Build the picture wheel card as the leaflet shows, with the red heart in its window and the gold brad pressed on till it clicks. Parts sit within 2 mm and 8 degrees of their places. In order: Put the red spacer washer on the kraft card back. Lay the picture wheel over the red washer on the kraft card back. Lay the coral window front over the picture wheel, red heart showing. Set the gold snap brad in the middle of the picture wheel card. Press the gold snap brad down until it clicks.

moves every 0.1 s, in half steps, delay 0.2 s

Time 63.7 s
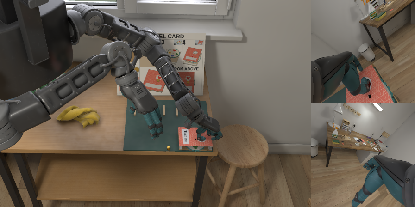C544 R498709442500600500570500429096t515488623i521606624m504606625r487607622e406679409 L564809510501600499400501501013t518473606i518434608m506456571r490459563e496741591

L502516499
L502514499502502499500
L500512500
L500510500i500504499
Lt500499500i500501499
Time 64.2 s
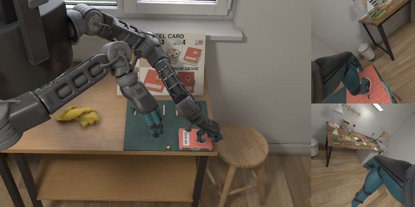C544 R498709442500600500570500429096t515488623i521606624m504606625r487607622e406679409 L564813510501600501400501502013t517473606i518434608m506456570r490459563e496743589

Lt500501500i500499499
L500500500t500503501i500497500
Lt500503500
hold
Li500499500m500500502r500500502
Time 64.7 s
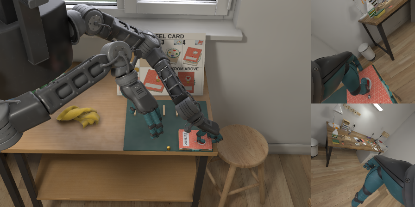C544 R498709442500600500570500429096t515488623i521606624m504606625r487607622e406679409 L564814510501600501400501502015t517475607i518432608m506456570r490459563e495743589

Lm500500503r500501503
Lm500500504
hold
Lr500500501
L500496500
L497478499e509486507
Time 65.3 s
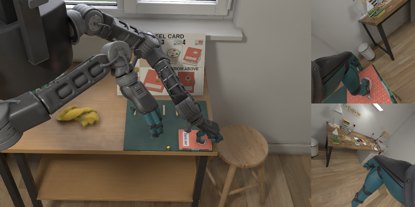C544 R498709442500600500570500429096t515488623i521606624m504606625r487607622e406679409 L564814510501600501400501502017t517476607i518431608m506457574r490460565e495743589

L490462497t500499500i500501500
L462464492500498500500
L427478485498498501500
L398492479498498501500
L390498478498498501500
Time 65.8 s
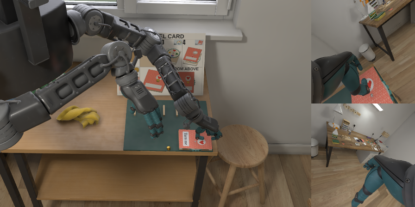C544 R498709442500600500570500429096t515488623i521606624m504606625r487607622e406679409 L561808510501600501400501502016t517475607i518431608m506457574r490460566e496740591

L387500477498498501500
L390502478497498499500e478518505
L406506480
L427512485498500501500
L455520490
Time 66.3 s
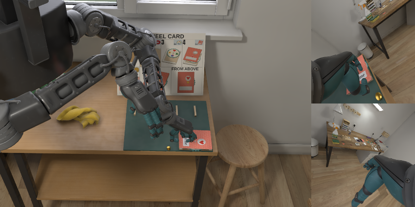C544 R498709442500600500570500429096t515488623i521606624m504606625r487607622e406679409 L533807504502600499400502500016t517475607i518432608m506457574r490460566e491744594

L479524496
L496518500
L500506500
hold
hold
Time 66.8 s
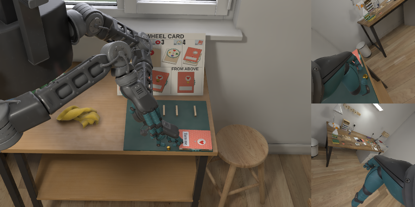C544 R498709442500600500570500429096t515488623i521606624m504606625r487607622e406679409 L522811502502600498400502500016t517475607i518432608m506457574r490460566e487748593

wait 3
L501510502500498500500
L501518502502498499500
L498520501
L500514500
L501508502
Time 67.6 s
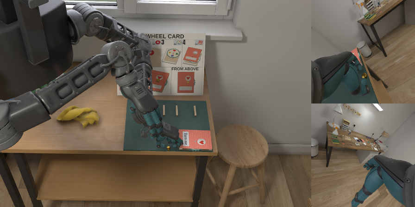C544 R498709442500600500570500429096t515488623i521606624m504606625r487607622e406679409 L522814502502600499400502499016t517475607i518432608m506457574r490460566e486749593

hold
hold
Lt500495500i500505500
L500500500
Li500505500
Lt500498500i500505500
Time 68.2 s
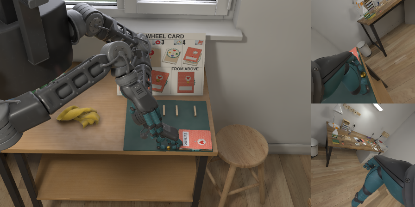C544 R498709442500600500570500429096t515488623i521606624m504606625r487607622e406679409 L522815502502600499400502499013t517473607i518434608m506457574r490460566e486749593

Li501505500
Lt500498500i501506500
Lt500497500i501506500
Lt500500499i500501499
Lt501497498i501503497m500500499r500500499
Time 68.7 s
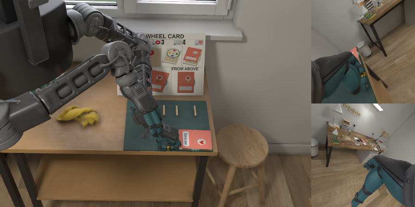C544 R498709442500600500570500429096t515488623i521606624m504606625r487607622e406679409 L522815502502600499400502499006t517469607i518441609m506457574r490460566e486750593

Lt501494497i501505496m500500497r500500497
Lt501493496i501507496
Lt500494497m500500497r500500497
Lt500493497i501509496m500500497r500500497
Lm500500497
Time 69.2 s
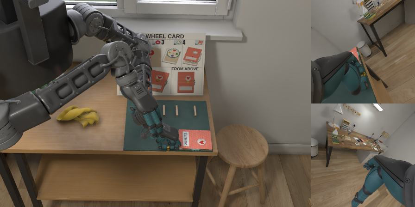C544 R498709442500600500570500429096t515488623i521606624m504606625r487607622e406679409 L522815502502600499400502499004t518467606i518441608m506456571r490460563e486750593

Lm500500497r500500497
L500498500
L500484500m500500497r500499497
L503466501
L509458505i502509495m500500497r500499498
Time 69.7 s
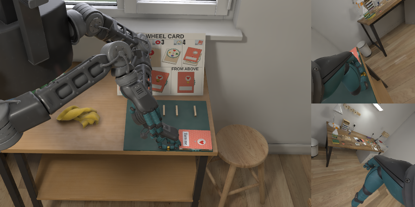C544 R498709442500600500570500429096t515488623i521606624m504606625r487607622e406679409 L522815502502600499400502499003t518467606i518442608m506456567r490460559e486749593

L516460513
L540474533m500499498r500499499e523456530
L566486555500502500500
L584494574
L590498578500504500500
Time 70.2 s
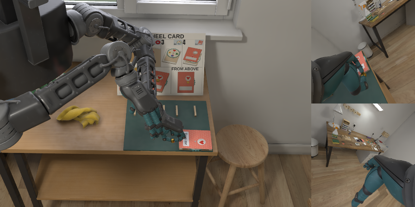C544 R497709441500600500570500429096t515488623i521606624m504606625r487607622e406679409 L528806507502600499400502499004t517467607i519442608m506456563r490458557e489744596

L590500578
L587502575500502500500
L571510562500502500500
L550520544
L527530524
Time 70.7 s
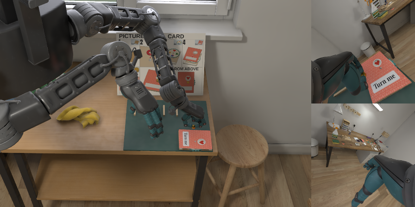C544 R498709442500600500570500429096t515488623i521606624m504606625r487607622e406679409 L551806527502600499400502502004t517467607i519442608m506455563r490458556e495724607

L510532509500500500500
L501520502
hold
L500500500
hold
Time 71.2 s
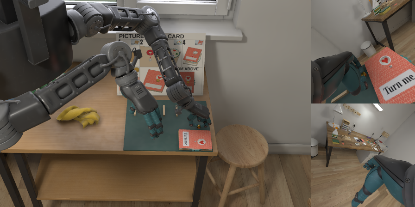C544 R498709442500600500570500429096t515488623i521606624m504606625r487607622e406679409 L556812531502600499400502502004t517467607i519442608m506455563r490458556e494725608

hold
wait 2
L499506498
L498512496498502501500
L498512496
L498506496
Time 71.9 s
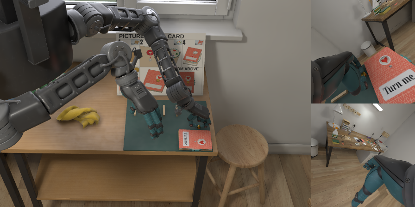C544 R498709442500600500570500429096t515488623i521606624m504606625r487607622e406679409 L556813531502600499400502502004t517467607i519442608m506455563r490458556e494725607

L500502494e503502497
L498500494
L498498496
L499500498
hold
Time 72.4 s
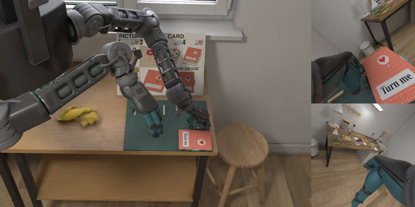C544 R498709442500600500570500429096t515488623i521606624m504606625r487607622e406679409 L556814530502600498400502503004t517467607i519442608m506455563r490458556e494727607

hold
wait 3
L502484504
L502468504500498500500
L499462492500488500500
L491470473500476500500
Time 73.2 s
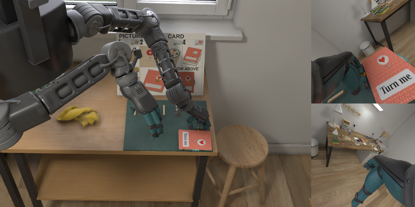C544 R498709442500600500570500429096t515488623i521606624m504606625r487607622e406679409 L556813530502600498400502503004t517467607i519442608m506455563r490458556e494726607

L483484449498460501500
L481496432500446500500
L479502428500444500500
L480504435500450500500e493578408
L487514458502466499500e495548431
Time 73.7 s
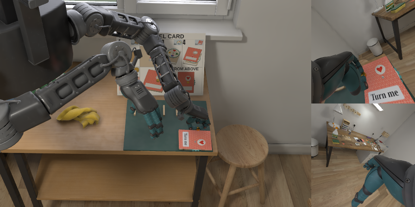C544 R498709442500600500570500429096t515488623i521606624m504606625r487607622e406679409 L553807521502600498403501475004t517467607i519442608m506455563r490458556e493737599

L495520476501480497500
L496516491
L497506499500498500500
L501502502
hold
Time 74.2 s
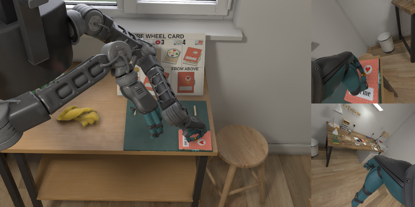C544 R498709442500600500570500429096t515488623i521606624m504606625r487607622e406679409 L550810511503600498414501449004t517467607i519442608m506455563r490458556e491750583

hold
hold
hold
L500506500t502489494i502513492r500499500
L500510500503500501500t502486492i503516490
L500512500
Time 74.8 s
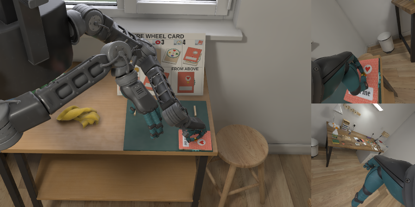C544 R498709442500600500570500429096t515488623i521606624m504606625r487607622e406679409 L550810511502600499414501450004t517467607i519442608m506455563r490458556e491750583

L500510500t501488494i502513493
Lt500496498i501505498
Lt500501500i501499500
L500500500t500504501i500497500
Lt500506501i500495499
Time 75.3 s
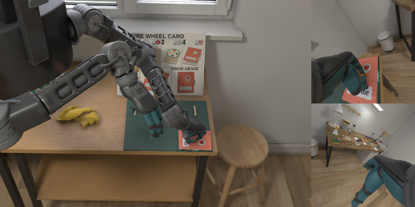C544 R498709442500600500570500429096t515488623i521606624m504606625r487607622e406679409 L550812511502600500414501450004t518467607i518441609m506455563r490457556e491751582

Lt500507500i499492499m500501505r500502504
Lt500502499i499494499m500502507r500501505
Li499497500m500501509r500501505
Lm500500506r500501505
Lm500499504r500501504
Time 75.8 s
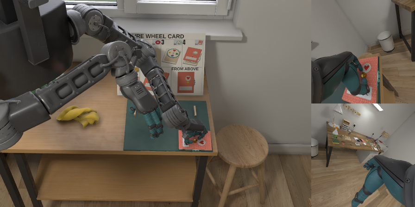C544 R498709442500600500570500429096t515488623i521606624m504606625r487607622e406679409 L550812511502600500414501450014t518474607i518433608m506457568r490458560e491751582

Lr500501503
hold
Lm500500501
Lr500500501
L499492498
L500484496t500495500i501505500
L501486497
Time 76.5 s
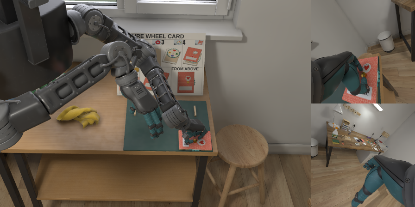C544 R498709442500600500570500429096t515488623i521606624m504606625r487607622e406679409 L550812511502600500414501450013t518473606i517433608m506457574r490460566e491751582

Li501505500
Li500505500
L500500500t500499500i500505500
Lt500498500i500505500
Lt500497500i501505500
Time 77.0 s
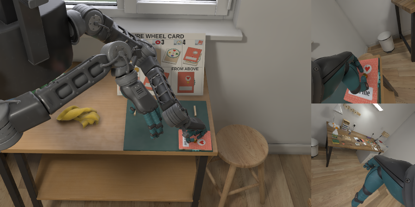C544 R498709442500600500570500429096t515488623i521606624m504606625r487607622e406679409 L550810511502600500414501450005t518468607i518440608m506457574r490460566e491750582

Lt500496500i501505500
Li501505500
Lt500497500
Lt500497500
Lt500497500
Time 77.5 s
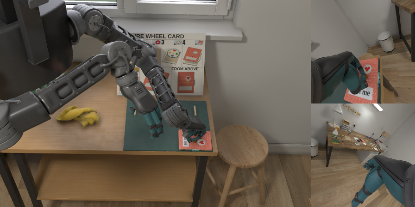C544 R498709442500600500570500429096t515488623i521606624m504606625r487607622e406679409 L550810511502600500414501450000t518464607i519448608m506457574r490460566e491750582

Lt500496500
L500506500t500495499
L498514501t500496497i500505497m500500499r500500499
L496518502t500498498i500504498m500500497r500500497
L494520502t501496497i501506497
L492524501t501490495i502510495m500500497r500500497
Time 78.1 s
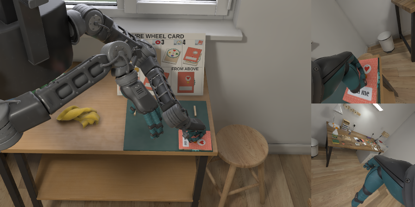C544 R498709442500600500570500429096t515488623i521606624m504606625r487607622e406679409 L550811511502600500414502449000t517460606i519449608m507456574r490459566e491751582

L492528501t502485491i503514491m500500497r500500497
L490528502m500500497
L490526502t503485492m500500497r500500497
L492516501m500500497r500500497
L494504500m500500497
L494496500m500500497r500499497
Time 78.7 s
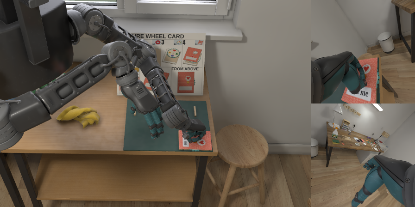C544 R498709442500600500570500429096t515488623i521606624m504606625r487607622e406679409 L551812511503600499414502449000t517460604i520450606m507456568r490459561e491751582

L496492500i503513492r500499498
L500492500500500500500t502492495i502506495m500500501r500500501
Lt501503499i499493499m500502504r500501505
Lt500512502i498485501m499500507r500501508
Lt500512502i498485502
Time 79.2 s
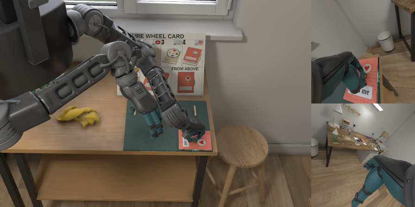C544 R498709442500600500570500429096t515488623i521606624m504606625r487607622e406679409 L550810511502600499414501450000t517460606i519450607m507456566r490459558e491751582

Lt500510502m500499504r500500504
Lt500504499r500500502
Lt500502499m500500502
L500502500m500500502
L500510500
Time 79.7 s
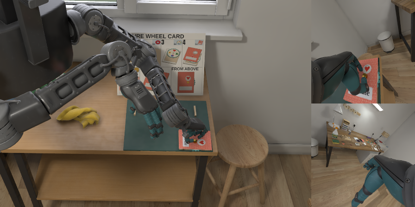C544 R498709442500600500570500429096t515488623i521606624m504606625r487607622e406679409 L550810511502600499414501450012t517472606i517434608m506457573r490460566e491751582

L501518502
L498514501
L498506501
hold
hold
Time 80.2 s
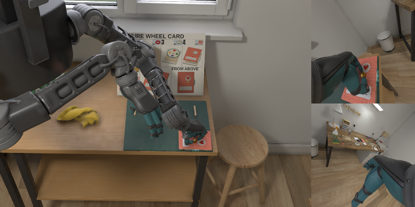C544 R498709442500600500570500429096t515488623i521606624m504606625r487607622e406679409 L550813511502600499414501450013t517473606i517434608m506457574r490460566e490752582

Lt500495500i501506499
hold
hold
Li500505500
Lt500499500
Lt500503500i499500500
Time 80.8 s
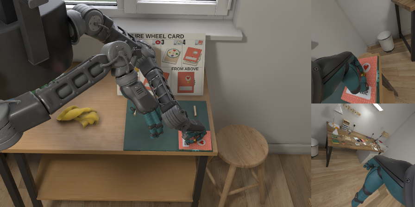C544 R498709442500600500570500429096t515488623i521606624m504606625r487607622e406679409 L550813511502600499414501450005t517468606i518440608m506457574r490460566e490752582

Lt500500499i500501499m500500498r500500498
Lm500500497r500500497
Lt500497499i500503499m500500497
L500496500m500500497r500500497
L502494499m500500497r500499498
L502494499r500499498
Li500503499
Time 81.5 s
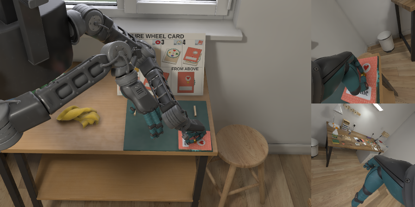C544 R498709442500600500570500429096t515488623i521606624m504606625r487607622e406679409 L550813511502600499414501450004t517468606i518441608m507457571r490460563e490751582

hold
L500500500
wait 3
L500502500t500497499i501505498
L500506500t500498499i500503498
Lt500499499i500501499
Lt500501500i500499500
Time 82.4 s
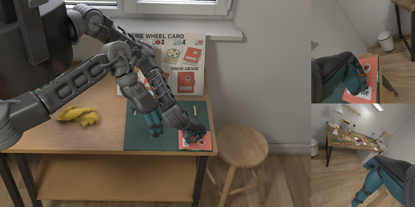C544 R498709442500600500570500429096t515488623i521606624m504606625r487607622e406679409 L550812511502600499414501450004t517467606i518441608m507457569r490459561e491751582

Lt500504501i500497500
Lt500506501i499495500
Lt500507500i499493500m500500503r500501502
Lt500502500m500500504r500501504
Lm500500504
L500496500m500500503r500500503e506494504
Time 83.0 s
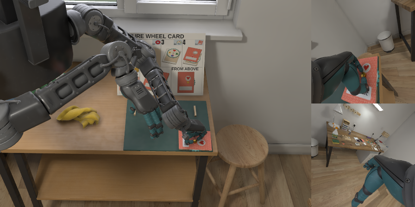C544 R498709442500600500570500429096t515488623i521606624m504606625r487607622e406679409 L550813511502600499414501450012t517473607i518436608m507457569r490459561e490752582

L498476501
L494452500t499506500i499494500
L476434499t498510502i499491500
L454428497t499509501i499492500
L437430500t499505499
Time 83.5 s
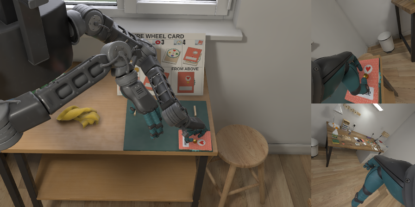C544 R498709442500600500570500429096t515488623i521606624m504606625r487607622e406679409 L549808511502600499414501450015t517474607i517432608m507457574r490460566e492750583

L433438499e501490517
L445452499t500500499e502492510
L463468500
L483484501
hold
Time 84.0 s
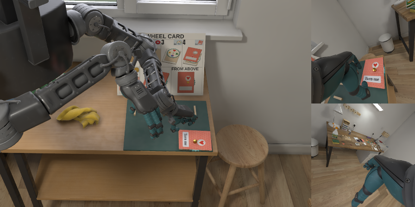C544 R498709442500600500570500429096t515488623i521606624m504606625r487607622e406679409 L535791511502600499413502450027t516483606i516424608m507457574r490460566e492747588

L499500498
hold
hold
hold
hold
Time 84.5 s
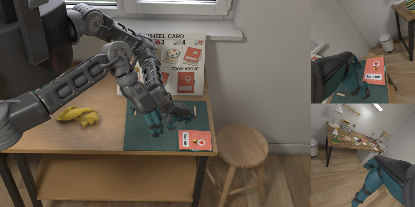C544 R498709442500600500570500429096t515488623i521606624m504606625r487607622e406679409 L532789511502600500414501450027t516482607i516424608m507457574r490460566e492747588

hold
hold
hold
hold
hold
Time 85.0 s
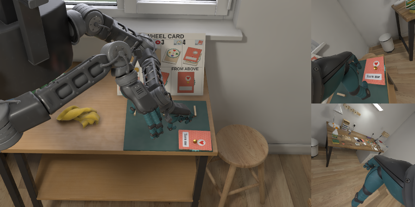C544 R498709442500600500570500429096t515488623i521606624m504606625r487607622e406679409 L532789511502600500414501450027t516482607i516424608m507457574r490460566e492747588

hold
hold
hold
hold
hold
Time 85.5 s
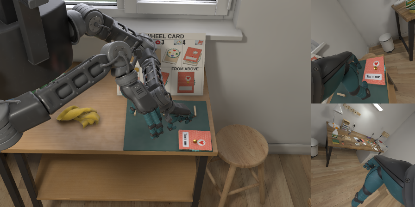C544 R498709442500600500570500429096t515488623i521606624m504606625r487607622e406679409 L532789511502600500414501450027t516482607i516424608m507457574r490460566e492747588

done
